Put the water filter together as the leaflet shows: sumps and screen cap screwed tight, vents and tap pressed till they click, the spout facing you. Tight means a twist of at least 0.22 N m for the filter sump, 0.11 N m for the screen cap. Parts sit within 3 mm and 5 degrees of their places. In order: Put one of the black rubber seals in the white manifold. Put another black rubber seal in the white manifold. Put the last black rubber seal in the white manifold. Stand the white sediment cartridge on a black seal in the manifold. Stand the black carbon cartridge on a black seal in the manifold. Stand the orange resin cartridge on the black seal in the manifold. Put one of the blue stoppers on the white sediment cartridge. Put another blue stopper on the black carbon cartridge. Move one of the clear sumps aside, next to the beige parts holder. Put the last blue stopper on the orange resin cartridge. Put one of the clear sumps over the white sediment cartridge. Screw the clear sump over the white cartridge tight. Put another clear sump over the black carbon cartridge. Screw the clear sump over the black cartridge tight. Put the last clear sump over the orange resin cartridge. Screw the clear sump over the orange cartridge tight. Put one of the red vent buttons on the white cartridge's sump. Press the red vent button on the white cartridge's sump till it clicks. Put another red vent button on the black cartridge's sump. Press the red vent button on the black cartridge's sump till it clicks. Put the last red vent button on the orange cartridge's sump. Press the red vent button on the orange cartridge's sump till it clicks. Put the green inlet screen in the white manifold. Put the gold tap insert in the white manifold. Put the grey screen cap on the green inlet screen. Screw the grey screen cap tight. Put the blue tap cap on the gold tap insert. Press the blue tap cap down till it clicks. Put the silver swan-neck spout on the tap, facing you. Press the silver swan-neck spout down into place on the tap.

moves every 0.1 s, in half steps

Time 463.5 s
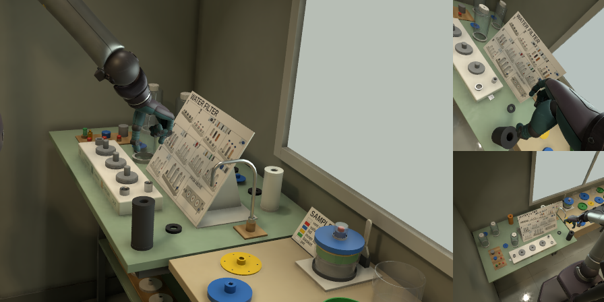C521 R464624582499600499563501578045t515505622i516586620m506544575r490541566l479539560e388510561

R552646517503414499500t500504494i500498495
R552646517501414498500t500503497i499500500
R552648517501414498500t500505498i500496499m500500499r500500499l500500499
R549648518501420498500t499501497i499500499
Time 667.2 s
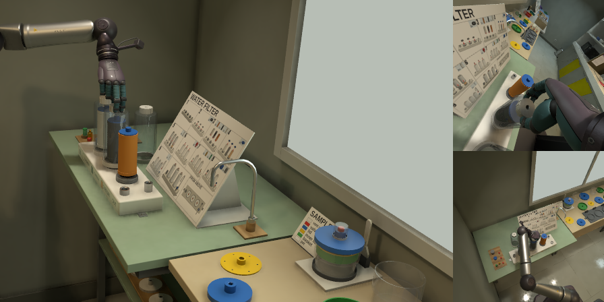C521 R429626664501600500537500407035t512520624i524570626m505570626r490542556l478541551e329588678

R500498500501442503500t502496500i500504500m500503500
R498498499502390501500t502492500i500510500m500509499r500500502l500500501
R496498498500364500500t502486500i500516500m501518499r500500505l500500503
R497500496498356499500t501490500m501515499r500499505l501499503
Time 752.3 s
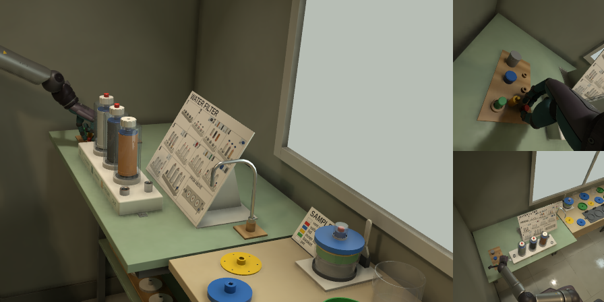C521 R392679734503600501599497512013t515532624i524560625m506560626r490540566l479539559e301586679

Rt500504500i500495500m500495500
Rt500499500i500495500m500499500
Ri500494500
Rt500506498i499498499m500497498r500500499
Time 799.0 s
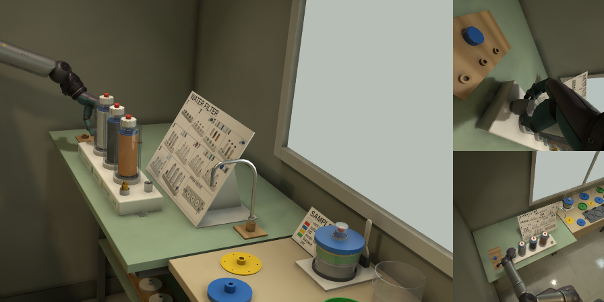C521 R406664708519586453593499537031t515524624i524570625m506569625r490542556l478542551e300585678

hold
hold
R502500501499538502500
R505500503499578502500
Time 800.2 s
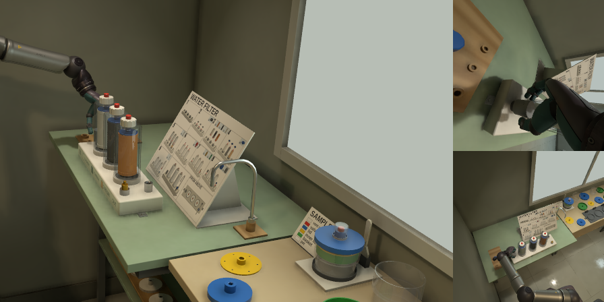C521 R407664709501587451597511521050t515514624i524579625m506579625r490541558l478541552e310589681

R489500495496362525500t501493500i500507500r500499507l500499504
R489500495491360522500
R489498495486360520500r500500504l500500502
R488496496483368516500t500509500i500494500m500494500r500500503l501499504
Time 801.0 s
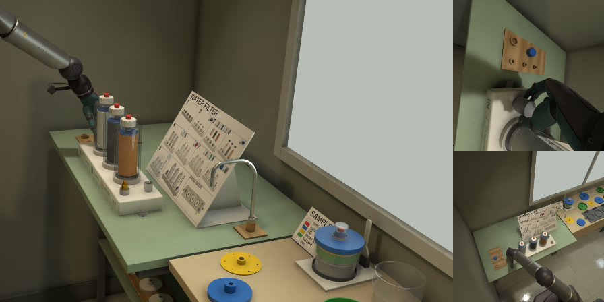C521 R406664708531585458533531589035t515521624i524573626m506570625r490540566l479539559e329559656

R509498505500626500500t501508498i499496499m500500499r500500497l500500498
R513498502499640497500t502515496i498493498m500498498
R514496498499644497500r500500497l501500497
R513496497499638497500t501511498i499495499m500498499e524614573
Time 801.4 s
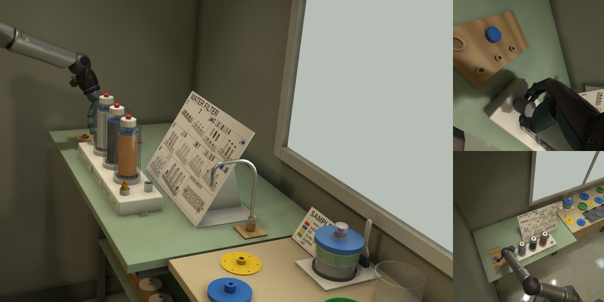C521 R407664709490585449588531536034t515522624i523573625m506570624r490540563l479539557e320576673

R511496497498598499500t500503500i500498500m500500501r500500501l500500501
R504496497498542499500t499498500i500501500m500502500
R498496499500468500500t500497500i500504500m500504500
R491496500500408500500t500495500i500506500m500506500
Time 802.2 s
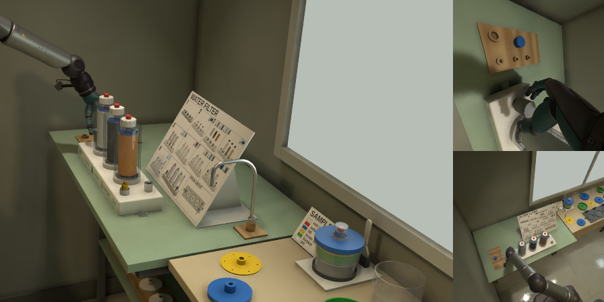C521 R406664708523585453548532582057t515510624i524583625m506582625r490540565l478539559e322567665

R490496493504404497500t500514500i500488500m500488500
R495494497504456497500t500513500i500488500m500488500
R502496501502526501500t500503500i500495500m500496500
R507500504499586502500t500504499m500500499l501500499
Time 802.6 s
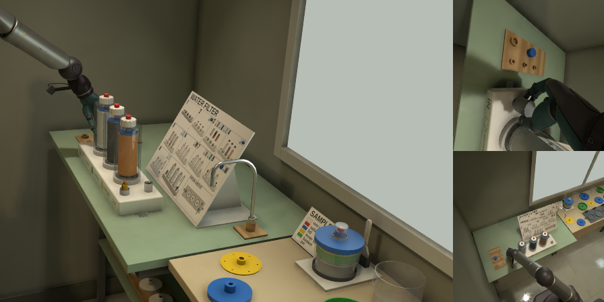C521 R406664708535585461526531591037t515521625i524573626m506571625r490540566l478539560e329559656

R511500505500624500500t501511498i499496499m500498499r500500497l501500497
R512496504499640497500t502518496i499493498m500494498
R513496500499644497500t502517496r500500497l501500497e486622594
R513496497499640497500t502515497i499493499m500494499r500500498
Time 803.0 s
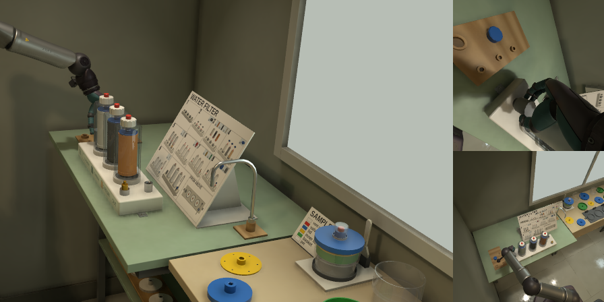C521 R407664708491585449587531538034t515522624i524572625m506570624r490540562l479539556e320576673

R510496498499602497500t500505499i500497500m500498500r500501500l500500501
R505496498498548499500t500498500i500501500m500502500r500500502
R498496499500474500500t500496500i500504500m500504500
R491496500499414502500t500495500i500506500m500506500
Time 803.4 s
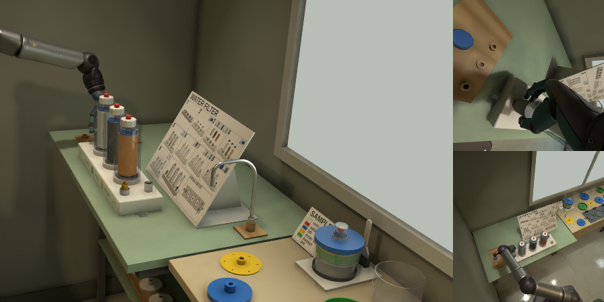C521 R407664709482585451593531519040t515518624i524575625m506573625r491540564l479539557e323585678

R486496497500376500500t500490500i500510500m500511500r500500501l500500501
R485498494500362500500r500500501
R486500493500358500500t501495500r500500502l500500502
R487500491502362501500t501507500i500496500m500496500
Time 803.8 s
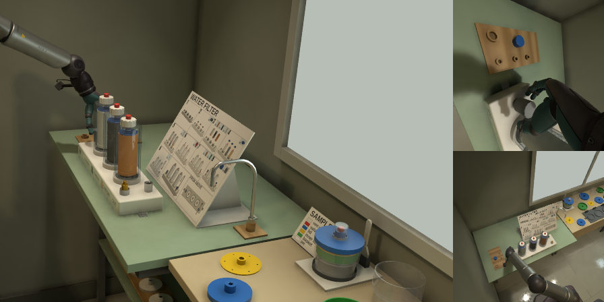C521 R406664708523585452549532581058t515510624i524583625m506582625r491540566l479539559e322567666

R490496493503400499500t500514500i500488500m500488500
R496494495504450497500t500513500i500488500
R500498500503520499500t500510500i500489500m500490500
R505500503500580500500t500503499i499500500m500501500
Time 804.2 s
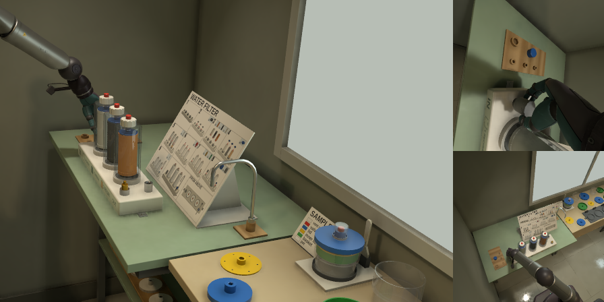C521 R406664708533585460531531590035t514521625i524572626m506570625r491540566l479539560e329559655

R511500505500622500500t501509498i499497499m500499499r499500497l500500498e424596614
R513498502498640499500t502516495i499495498m500497498l501500497e444616613
R513496500499646497500t502516496i499494499m500495498r500500497e483622595
R514496498499644497500i499493499m500494499r500500498e523618573
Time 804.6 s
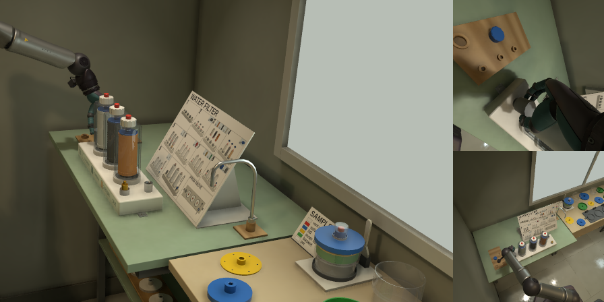C521 R406664708492585448586532539034t515523624i523572625m506570624r490540563l479539557e319576673

R511496497499606497500t500506500i500497500m500498500r500501500
Rt499499500i500501500m500501500r500500501l499500501
R498496499500482500500t500497500i500504500m500504500
R491496500500420500500t500496500i500506500m500506500r500500501
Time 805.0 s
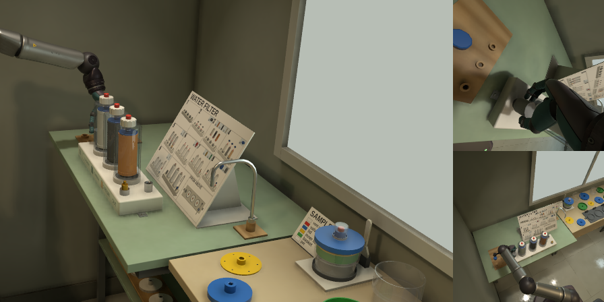C521 R407664709481585451593531518040t515519624i523574625m506572624r490540564l478539558e323585678

R487496500500378500500t500490500i500509500m500511501r500500501l501500501
R485498494500362500500t500490500r500500502l501500502
R486500493500358500500t500494500i500505500m500506500
R487500491500362500500t501505500i500497500m500497500
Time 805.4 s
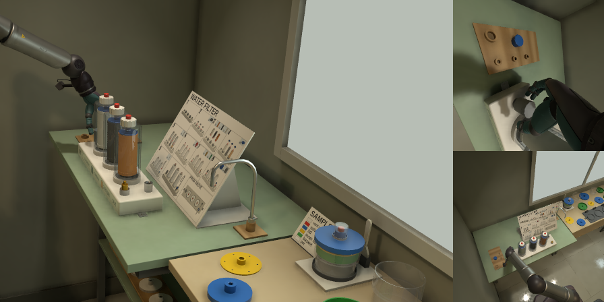C521 R406664708522585452551532580057t515510625i523582625m506582625r490540565l479539559e321568667

R490498493501396498500t500514500i500488500m500488500r500500501
Rt500513500
R500498500503512499500t500508500i500492500
R505500503502576501500t501504499i500499500m500500499r500500499
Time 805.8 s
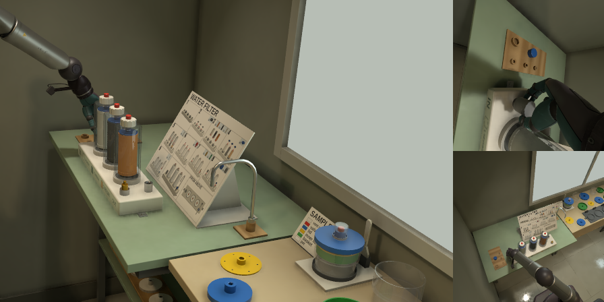C521 R406664708536585461525531592036t515521625i524573626m506571625r490540566l479539560e329559656

R509498505502618501500t501510498i499496499m500498499r500500497l500500498e424592609
R512496504500638500500t502517496i499493498m500495498l501500497
R513496500499644497500t502516496r500500497
R514496498499644497500t502516496i499491498m500494498r500500498l501500498
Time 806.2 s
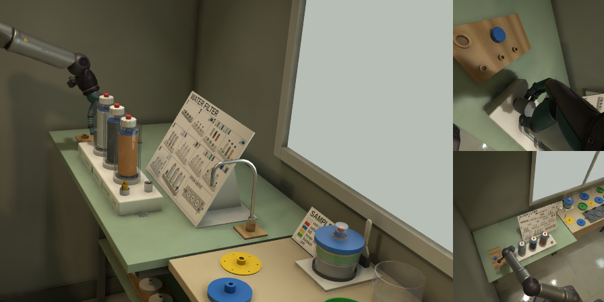C521 R407664708494585448585532542034t515522624i524572625m506570624r490540563l479539557e319576673

R511496497499612497500t500507499i500496500m500498500r500500499l500501500
R505496498498562499500t500499500i500501500m500501500r500500501l499500501
R498496499498490499500t500497500i500504500m500504500
R493496501500424500500t500496500i500506500m500505500
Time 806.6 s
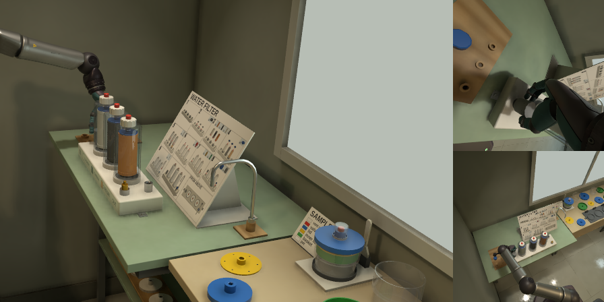C521 R407664709480585451594531516039t515519624i524574625m506572624r490540563l478539557e323586679

R487496498500380500500t500490500i500510501m500511501r500500501l501500501
R485498494500362500500t500489500m500510501r500500502l501500502
R486500493500360500500t501493500i500505500
R487500491500362500500t501504500i500500499m500499500r500500502
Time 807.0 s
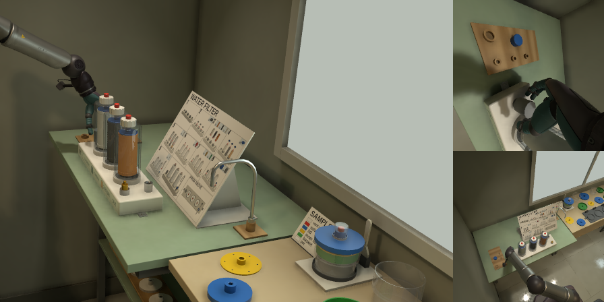C521 R406664709516585450561532573058t515509625i524583626m506582625r490540565l479539559e321568667

R490496493503392499500t500515500i500489500m500488500
R493494496503436499500i500488500
Rt500511500i500488500m500489500
Rt500498500i500497500
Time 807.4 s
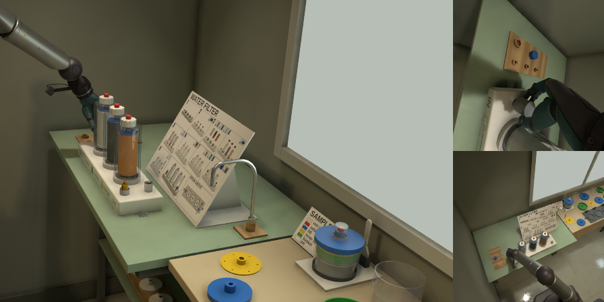C521 R406664709538585463520531593036t515520625i524572626m506569626r490540566l479539559e330558654

Rt500505498i500498499m500499499
Rt501513497i499496499m500498498r500500498l500500498
Rt501518496i499494499m500496498r500500497
Ri499493499l501500497
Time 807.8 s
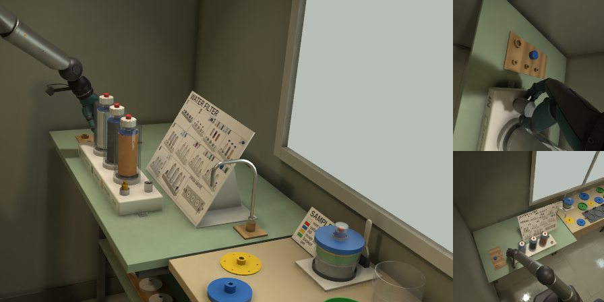C521 R406664708537585463520531593034t515522624i524572625m506569625r490540564l479539558e330558654

R503500499500530500500t501517496i499491498m500493498r500500497e465524538
R506500501500576500500t501518496i499490498r500500497l501501497
R509498505498616499500r500500497
R512498504498638499500r500500497l500500498
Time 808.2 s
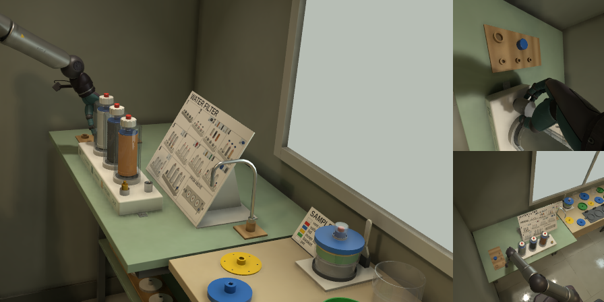C521 R406664709516586451558532575033t515522624i524572625m506569625r491540560l479540554e322566664

R513498500499644497500i499491498r500500497l500500498
R515498497499646497500
R511498497496614498500t501509498i500496499m500497499r500500499
R506498496496566498500t500499500i500501500m500501500r500500502l500500501
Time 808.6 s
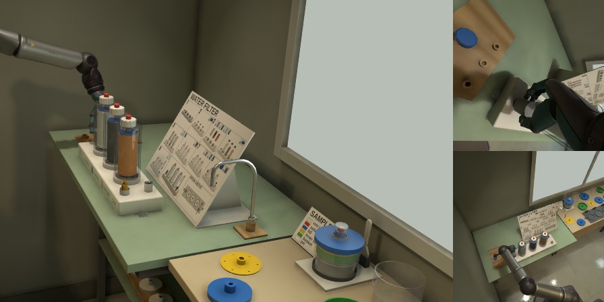C521 R407664709478585453594531512034t515521624i524571625m506569625r491540558l479540553e322584678

R499498497498496499500t500498500i500503500m500503500r500500502
R492496498500430500500t500497500i500505500m500505500
R487496498500384500500t500490500i500512500m500513500r500500502l500500502
R485498494500364500500t500489499i500509500r500501504l500499504e484396431
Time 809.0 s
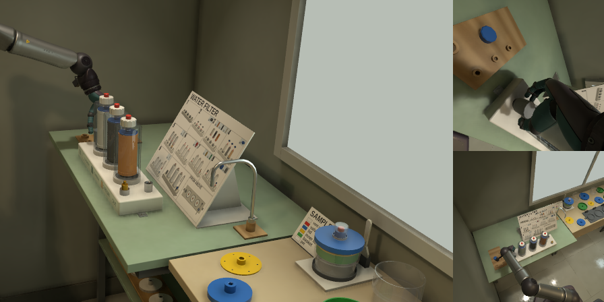C521 R407664709498585448582531548051t515514624i524580625m506578625r491540561l479540555e319579675

R485500494500360500500t500493500
R487500491500360500500t500498500r499501503l500500503
R490498493501386498500t500514500i500488500m500489500r499500503l500500502
R494494495504432497500
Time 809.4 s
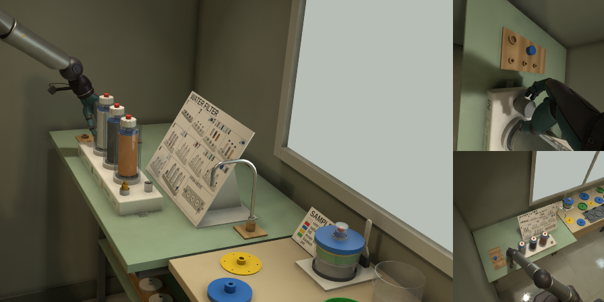C521 R406664708535585461525532591046t515516624i524577625m506577625r490540565l478539559e326561659

R498496499503498499500t500512500i500488500m500489500
R504498502502566501500t500504500i500498500m500496500
R509500505500612500500t500497500i499501500m500496500
R512498504498636499500t501502499i499497499m500499500
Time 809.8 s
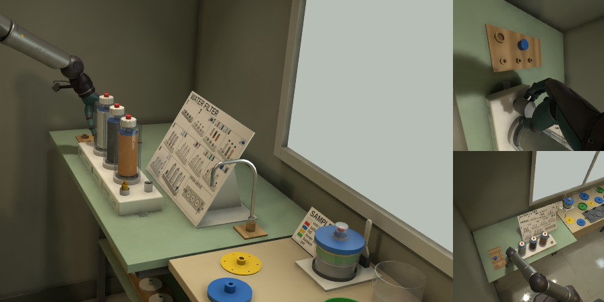C521 R406664709518585451557532576038t514519624i524573626m506570625r490540566l478539559e322565664

R513496500499644497500t502510498i499494499m500497499r500500498l501500499
R513496497499646497500t502517497i499490498m500494498r500500497l501500497
R509496496499618497500t501508499i500496499m500497499r500500499l500500499
R506498496498572499500t500498500i500501500m500501500r500500502l499500501
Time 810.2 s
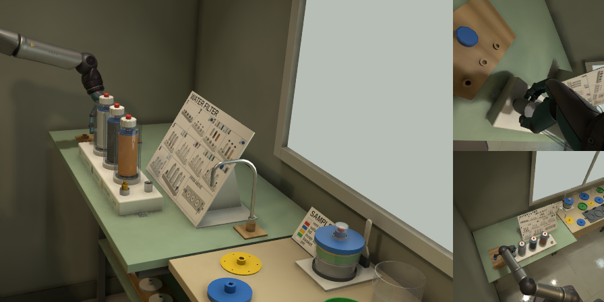C521 R407664709479585453594531513034t514521624i524572625m506569625r490540564l479539558e321584678

R500496500500504500500t500496500i500504500m500503500r500500502l500500502e499512506
R493496501500436500500t500494500i500506500m500505500l500500501
R487496500500386500500t500489500i500510500m500513500
R485498494500364500500t500492500
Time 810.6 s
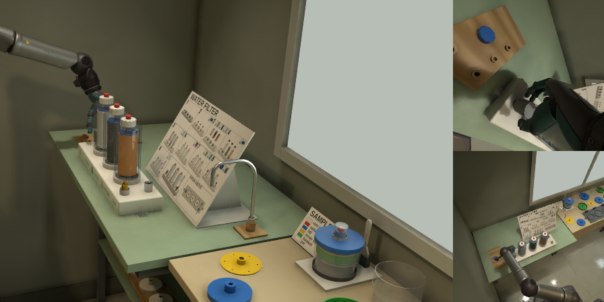C521 R407664709497585448583531546053t514512624i524580625m506579625r490540566l478539559e319580676

R486500493500358500500t501496500
R487500491500360500500
R488498492501382498500t501514500i500489500m500489500l501500501
R493494496504426497500t500514500i500488500
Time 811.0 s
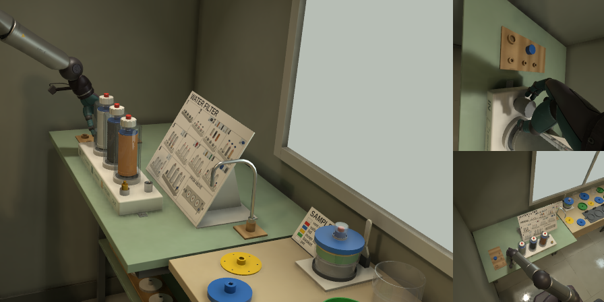C521 R406665708534585460527532591046t515517624i524577625m506577625r490540566l479539559e326562659

R498496499503490499500t500513500i500488500m500489500
R504498502502558501500t500500499i499500500m500501500
R507500504500608500500t500505499i499498500m500501500r500500498l500500498
R512498504500634500500t502512497i499495498m500498498r500500497e433614614
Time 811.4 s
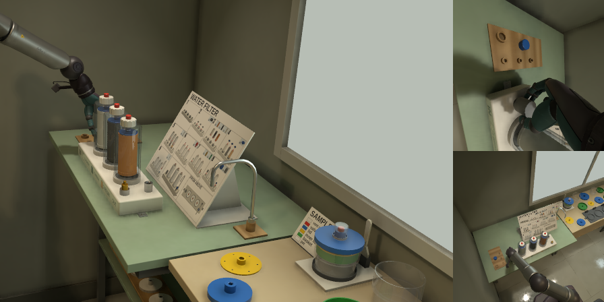C521 R406665708523585454547532582038t515521624i523574626m506573625r490540566l479539559e322565664

R514494503499642497500t502515497i499493498m500494498l501500497
R513494500499646497500t502517496i499490498m500492498r500500497l501501497
R512494499499624497500t501509499i500495500m500497500r500500499l500500499
R508496497499576497500t500501500i500500501m500502500r500500501l500500501
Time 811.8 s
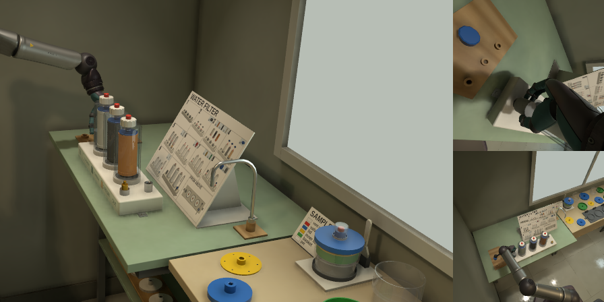C521 R407665709479585452594531514034t515522624i524572625m506570624r490540562l479539556e320585678

R501496498498512499500t500498500i500503500m500504500
R496496500500442500500t500496500i500505500m500506500l500500502
R489496499499392502500t500491500i500510500m500510501r500500501
R486496497500366500500t500489500i500508500m500509501r500500502
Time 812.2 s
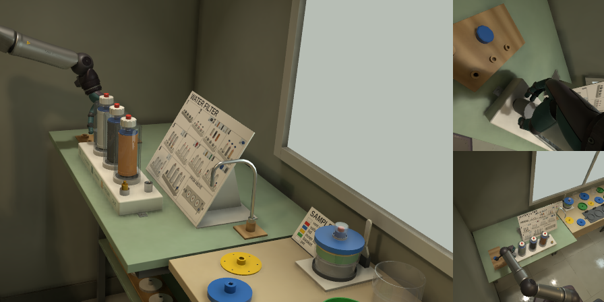C521 R407664709496585448584532545050t515515624i524580626m506579625r490540564l478539558e319581677

R485498494500358500500t500492500l500500501
R486500493502360501500t500497500
R488498492503378499500t500514500i500490500m500490500
R492496494504422497500t500514500i500488500m500488500
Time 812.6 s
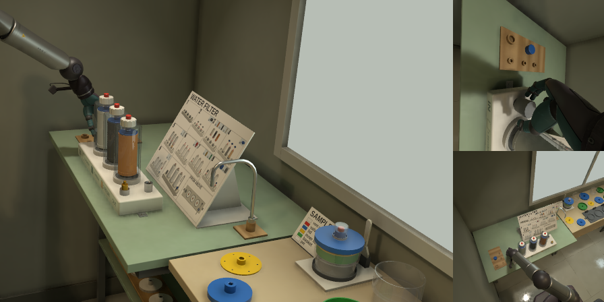C521 R406665708534585460527532591046t515517625i524578626m506577625r490540566l478539559e326562660

R496496498501482498500t500512500i500488500m500488500e507490486
R504498502500552500500t500501500i500499500m500499500
R509500505500604500500t500506498i499497499m500500499r500500499l501500499
R512498504500634500500t502513497i499494499m500497499r500500497l501500497
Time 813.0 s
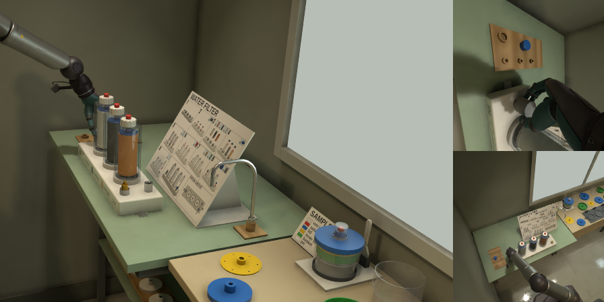C521 R406665708520585452554532578036t514521624i524573625m506571624r490540565l479539559e322565664

R513494502501644498500t502517496i499492498m500494498
R513494500499646497500r500500497
R513496497499628497500t501511498i500494499m500496499r500500499e533606559
R508496497499582497500t500501500i500499500m500499500r500500501l500500501
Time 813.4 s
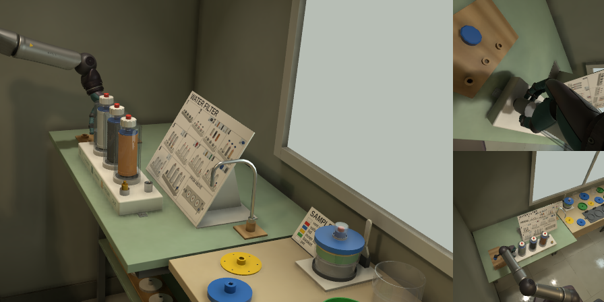C521 R407665708483585451593531522034t515522624i524572625m506570624r490540562l479539556e320585678

R503496499498518499500t500498500i500502500m500503500r500500502
R496496500500448500500t500496500i500505500m500505500
R489496499500396500500t500492500i500509500m500510500l500500501
R486496497500368500500t500489500i500509500m500510501r500500501l500500501
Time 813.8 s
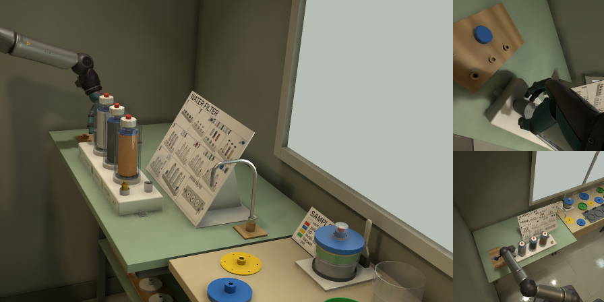C521 R407664709495585448585531543048t514515624i524579625m506577625r490540564l479539558e319582677

R485498494500360500500t500492500m500508501r500500502l500500502
R486500493500360500500t501497500
R488498492503374499500t501512500i500491500m500491500
R492496494503418499500t500514500i500488500m500488500
